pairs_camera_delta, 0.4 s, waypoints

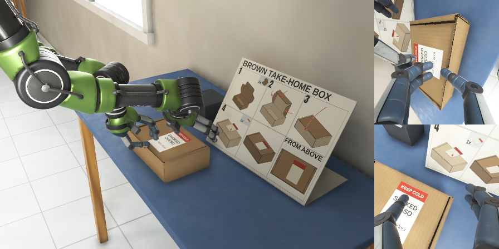R 24 24 1187, 38 46 80, 87 10 -48, 111, tips 0 -65 145, 12 63 147, -12 64 147. L -112 43 1176, 57 47 67, -62 78 -2, 14, tips 0 16 145, 12 -15 147, -12 -15 146. Base. Camera 1528, -1 -87 -49

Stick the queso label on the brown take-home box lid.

R: position x=-21 y=+18 z=-6 rotation rx=+0.1 ry=+0.0 rz=+0.0 grip=+1 thumb thumb_x=+0 thumb_y=+0 thumb_z=+0 index index_x=+0 index_y=+0 index_z=+0 middle middle_x=+0 middle_y=+0 middle_z=+0 | L: position x=-6 y=+1 z=-4 grip=+1 thumb thumb_x=+0 thumb_y=+0 thumb_z=+1 index index_x=+0 index_y=+0 index_z=+0 middle middle_x=+0 middle_y=+0 middle_z=+0 | base forward=+0 left=+0 turn_left=+0.0
